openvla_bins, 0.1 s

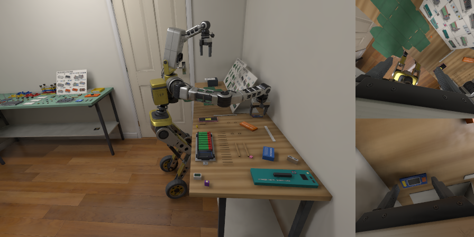R 574 -37 1233, 11 73 67, -99 1 14, 84. L 226 -518 1390, 9 88 46, 43 39 -81, 110. Base. Camera 612, -9 -88 -46

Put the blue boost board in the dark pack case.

128 130 129 128 128 128 194 128 128 128 128 128 128 255 128 128 128
